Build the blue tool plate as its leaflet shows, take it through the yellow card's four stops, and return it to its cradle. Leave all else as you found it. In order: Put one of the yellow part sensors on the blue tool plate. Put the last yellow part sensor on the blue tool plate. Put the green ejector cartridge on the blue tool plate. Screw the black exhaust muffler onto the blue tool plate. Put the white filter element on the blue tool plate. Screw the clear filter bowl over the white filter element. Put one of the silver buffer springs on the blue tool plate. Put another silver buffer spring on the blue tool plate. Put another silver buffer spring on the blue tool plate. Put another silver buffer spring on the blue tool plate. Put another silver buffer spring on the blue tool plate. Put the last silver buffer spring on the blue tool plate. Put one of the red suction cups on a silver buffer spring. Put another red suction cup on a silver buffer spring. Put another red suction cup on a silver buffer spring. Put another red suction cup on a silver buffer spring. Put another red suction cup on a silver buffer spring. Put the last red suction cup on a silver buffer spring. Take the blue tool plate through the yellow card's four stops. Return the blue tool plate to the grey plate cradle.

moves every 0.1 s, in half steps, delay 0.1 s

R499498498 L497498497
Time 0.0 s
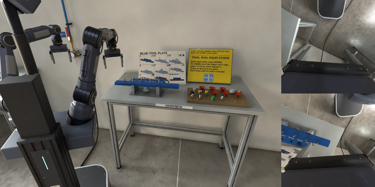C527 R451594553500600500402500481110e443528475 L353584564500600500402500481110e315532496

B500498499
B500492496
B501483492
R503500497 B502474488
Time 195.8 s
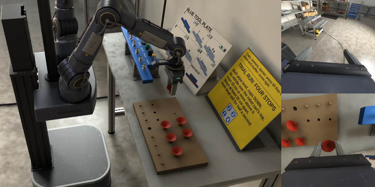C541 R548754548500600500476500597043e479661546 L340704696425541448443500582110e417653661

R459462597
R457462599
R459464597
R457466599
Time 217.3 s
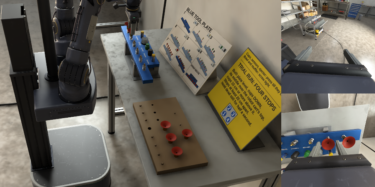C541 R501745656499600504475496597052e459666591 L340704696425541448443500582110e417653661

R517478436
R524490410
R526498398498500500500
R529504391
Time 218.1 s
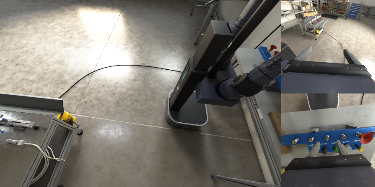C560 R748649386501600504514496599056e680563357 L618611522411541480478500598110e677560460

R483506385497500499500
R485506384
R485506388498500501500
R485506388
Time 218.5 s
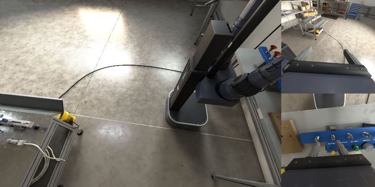C560 R745651362501600503514497599056e675561345 L618611522411541480478500598110e677560460

R485506388498500501500
R485510388
R485514388
R485518388497500499500
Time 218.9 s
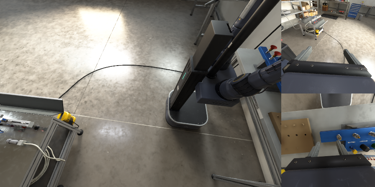C560 R742653339500600503514497599056e671561335 L618611522411541480478500598110e677560460

R484520391
R485520388
R485518388e513504487
R486518390
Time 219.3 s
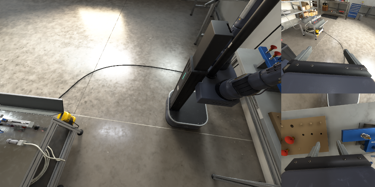C560 R739657316500600502514498599056e670562329 L618611522411541480478500598110e677560460

R486518390
R484520387497502499500
R485520388
R485520388498500501500
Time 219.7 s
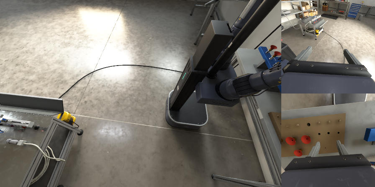C560 R736661292500600501514499599056e675564326 L618611522411541480478500598110e677560460

R487518394
R488522410497500499500
R490524437
R496524467
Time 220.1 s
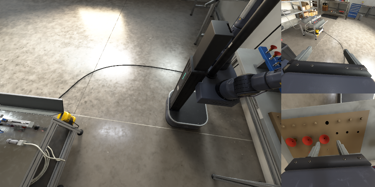C560 R733666272500600501514499599056e684568320 L618610522411541480478500598110e677560460

R498522489
R500516500
R498510501
hold
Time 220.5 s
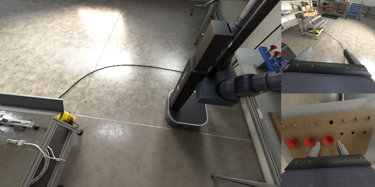C560 R733670270500600500514500599056e687570318 L618611522411541480478500598110e677560460

R498500501
R498498501
hold
hold
hold
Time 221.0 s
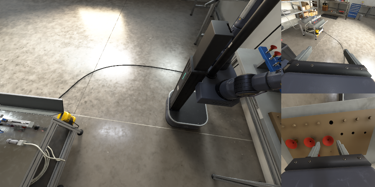C560 R733670270500600500514500599056e687570318 L618611522411541480478500598110e677560460

hold
R499498503
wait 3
R500510500
R500524500
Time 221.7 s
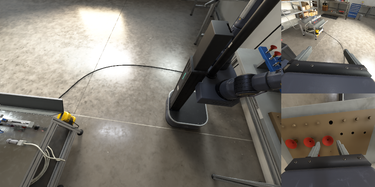C560 R733670270500600500514500599056e687570318 L618611522411541480478500598110e677560460

R500538500
R499542498
R498534501
R498524501
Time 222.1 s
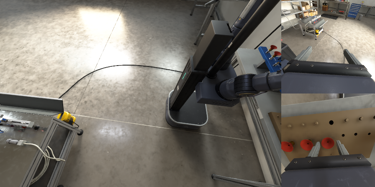C560 R733677270500600500514500599056e690573316 L618611522411541480478500598110e677560460

R498512501
hold
hold
R498498501500500500460
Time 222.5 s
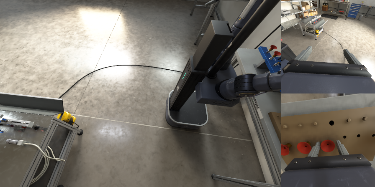C560 R733681270500600500514500599056e692574316 L618611522411541480478500598110e677560460

R498498501500500500460
R497498499500500500460
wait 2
R500500500500500500460
R500500500500500500490
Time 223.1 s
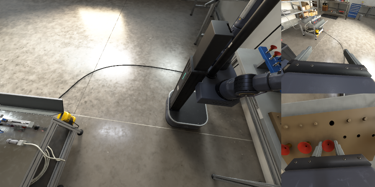C560 R733680270500600500514500599036e692574316 L618611522411541480478500598110e677560460

R498500501500500500490
R500500500500500500490
R500500500500500500490
R500500500500500500490
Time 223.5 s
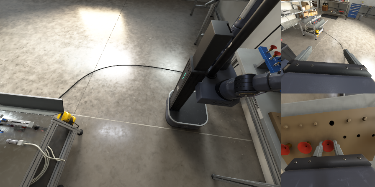C560 R733680270500600500514500599035e692574316 L618611522411541480478500598110e677560460

R498500501500500500490
R498500501500500500490
R498500501500500500490
R498500501500500500490
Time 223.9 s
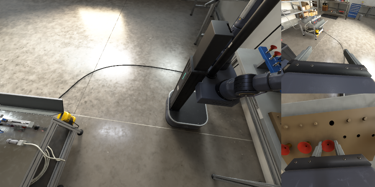C560 R733680270500600500514500599039e692574316 L618611522411541480478500598110e677560460

R498500501500500500490
hold
R498498501
R498486501
R500470500
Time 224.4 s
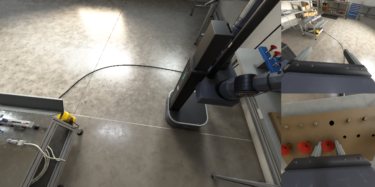C560 R733680270499600500514500599042e692574316 L618611522411541480478500598110e677560460

R500452500e481486515
R498442504e475482516
R502444525e468478521
R504452550e463474524
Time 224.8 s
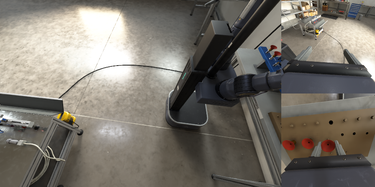C560 R733672270500600500514500599043e688571318 L619611522411541480478500598110e677560460

R508462578e458474532
R510468596500500500500e456474531
R512472607e456478528
R511472605e462482522
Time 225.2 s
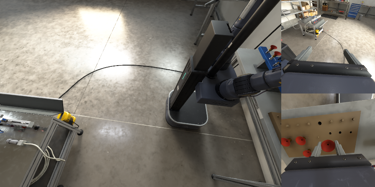C560 R735663285500600500514500599043e680566324 L618611522411541480478500598110e677560460

R512474607
R511474605
R510472608
R511472605
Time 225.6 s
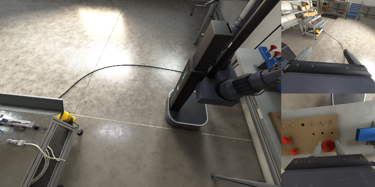C560 R738658307500600499514501599043e672562328 L618611522411541480478500598110e677560460

R512472607
R513474606
R512474607
R512476607
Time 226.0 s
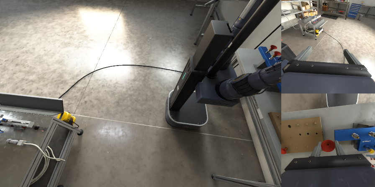C560 R741652329500600499514501599043e670561332 L618611522411541480478500598110e677560460

R512482607e511496543
R512490607
R512492607
R510492608
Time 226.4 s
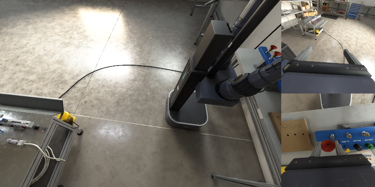C560 R743649352500600499514501599043e672561340 L618611522411541480478500598110e677560460

R511492609
R512494607
R513494608
R512492607
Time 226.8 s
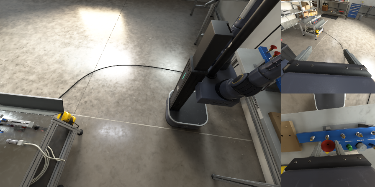C560 R746647375500600499514501599043e677561351 L618611522411541480478500598110e677560460

R510492608
R511494605e519520566
R509500584e516518559
R506508565
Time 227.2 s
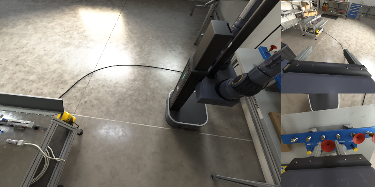C560 R749646397500600499514501599043e682565364 L618611522411541480478500598110e677560460

R502516532
R500520507 L498498497
R501516497
R498508497
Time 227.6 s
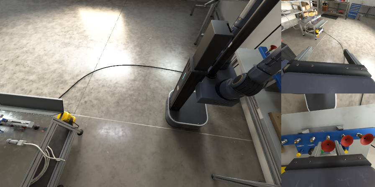C560 R750649406500600500514500599043e684567371 L618611522411541480478500598110e677560460

R499504498
hold
hold
hold
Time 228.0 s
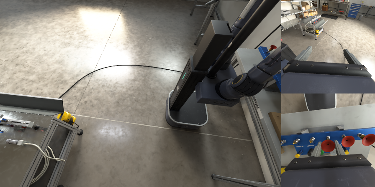C560 R750650406500600500514500599043e685567371 L618611522411541480478500598110e677560460

hold
hold
R498498497
R497498495
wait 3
R497500499503500498500
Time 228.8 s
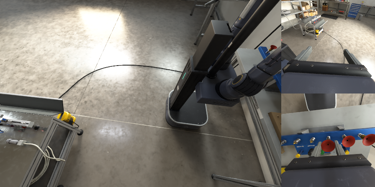C560 R750650405500600500514500599043e684567370 L618611522411541480478500598110e677560460

R498502501506500498500
R497504499
R499510498
R497514499
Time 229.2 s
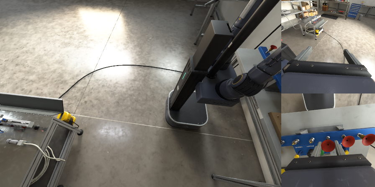C560 R750651406500600502514498599043e684567369 L618611522411541480478500598110e677560460

R497516499
R499516498
R499518498
R499518498
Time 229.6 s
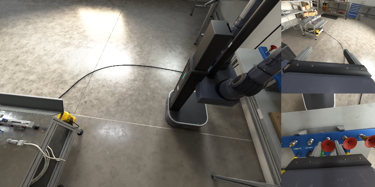C560 R750655406500600502514498599043e685567370 L618611522411541480478500598110e677560460

R497516499
R497520499
R496522498
R496522498
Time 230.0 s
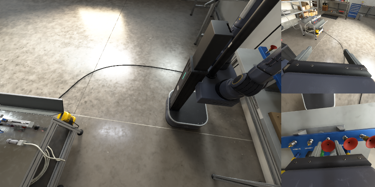C560 R750655406501600503514497599043e685568370 L618611522411541480478500598110e677560460

R496520498
R496514498
R496508498
R496502498
R496498498
R496496498
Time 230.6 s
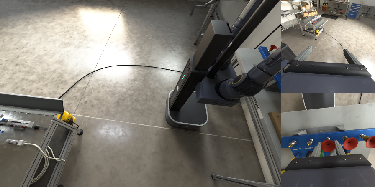C560 R750655406501600502514497599043e685568370 L619611522411541480478500598110e677560460

hold
hold
R497498499500500500500
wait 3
R498498497500500500510
R498498497500500500509
hold
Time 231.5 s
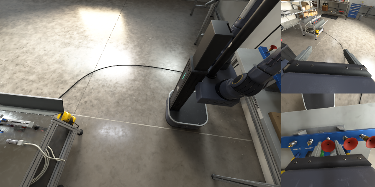C560 R750655406501600502514497599043e685568370 L619611522411541480478500598110e677560460

hold
R499496498
R497488499
R497480499
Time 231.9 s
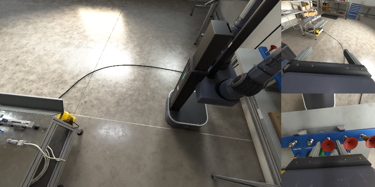C560 R750655406501600502514498599052e685567370 L618611522411541480478500598110e677560460

R497472499
R499470487500500500504
R499472458
R499482425
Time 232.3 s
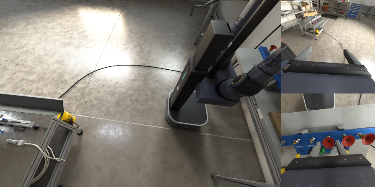C560 R750649404501600502514498599052e684566369 L618611522411541480478500598110e677560460

R498492401
R498502387
R499508384498500501500
R497510385
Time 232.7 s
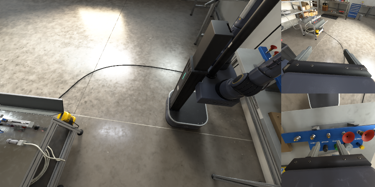C560 R750648384501600503514497599056e681563357 L618611522411541480478500598110e677560460

R498508387
R497508385
R497508385e491498460
R499508384
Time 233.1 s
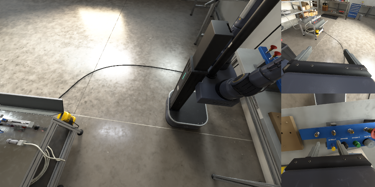C560 R750650360500600502514498599056e679562346 L618611522411541480478500598110e677560460

R500508388
R498512387
R497514388
R497514385497500499500
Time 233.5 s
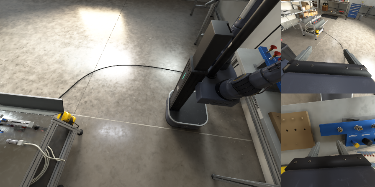C560 R750653337500600502514498599056e678562338 L618610522411541480478500598110e677560460

R500514388
R499516391
R498516390
R498516387
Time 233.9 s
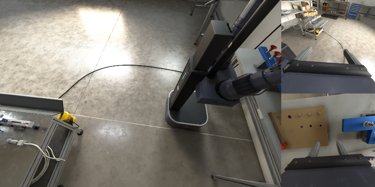C560 R749656314500600501514499599056e680564332 L618610522411541480478500598110e677560460

R498516387
R498516390
R497514388e540526474
R500514388497500499500e543530470
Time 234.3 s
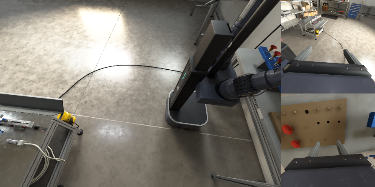C560 R749660290500600502514498599056e687568325 L618610522411541480478500598110e677560460

R500516388e543534463
R498516390
R498516387
R499516398
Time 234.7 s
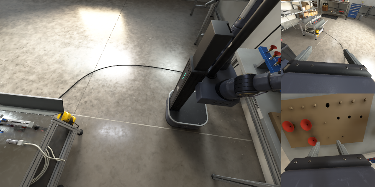C560 R749663267500600501514499599056e695575318 L619610522411541480478500598110e677560460

R497520418
R498522444
R497524473
R498520494
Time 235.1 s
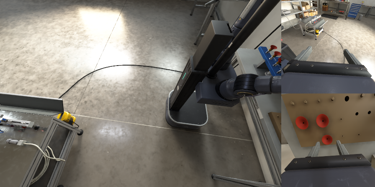C560 R749668251500600501514499599056e701584308 L619610522411541480478500598110e677560460

R499512503
R498506501
hold
hold
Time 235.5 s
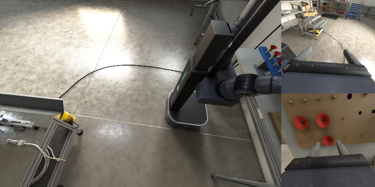C560 R749670251500600500514500599056e702585308 L619610522411541480478500598110e677560460

hold
hold
R498498501
R499498503
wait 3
R498508501
R500522500
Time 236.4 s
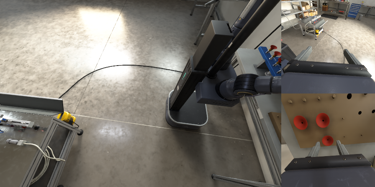C560 R749670251500600500514500599056e702585308 L619610522411541480478500598110e677560460

R500536500
R498542501
R498536501
R498524501
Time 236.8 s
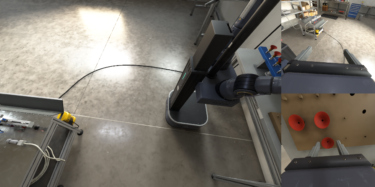C560 R750677251500600500514500599056e704587307 L619610522411541480478500598110e677560460

R498510501
hold
hold
R497498499498500501460
R497498499498500501460
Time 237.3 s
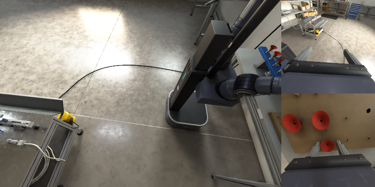C560 R750680251500600500514500599056e705588306 L619610522411541480478500598110e677560460

R498498501500500500460
R498498501500500500460
R499500503500500500490
R499500503500500500490
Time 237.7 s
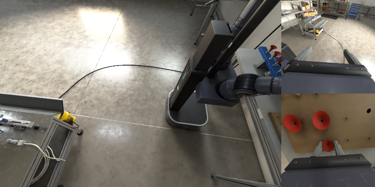C560 R749680251500600500514500599035e705588306 L619610522411541480478500598110e677560460

R499500503502500499490
R499500503502500499490
R498500501500500500490
R498500501500500500490
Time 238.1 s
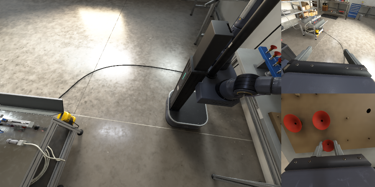C560 R749680251500600500514500599036e705588306 L618610522411541480478500598110e677560460

R498500501500500500490
R498500501500500500490
R498500501500500500490
R498500501500500500490
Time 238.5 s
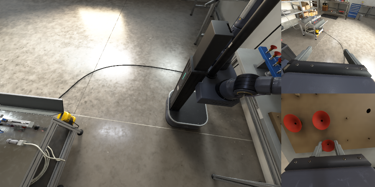C560 R749680251500600500514500599040e705588306 L618610522411541480478500598110e677560460

hold
hold
R498486501
R498470501
R498450501
